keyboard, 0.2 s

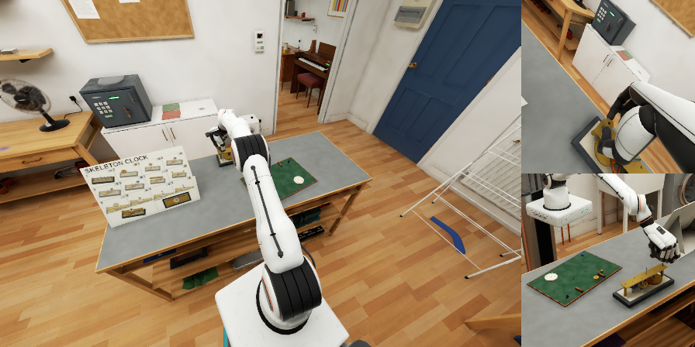R -260 677 876, 1 100 0, -62 0 78, 8, tips 25 45 154, 25 86 157, 9 63 89, -15 60 80, -31 60 72. Camera 783, 0 72 70, 100 0 0

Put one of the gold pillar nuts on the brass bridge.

> d2 f2 x8
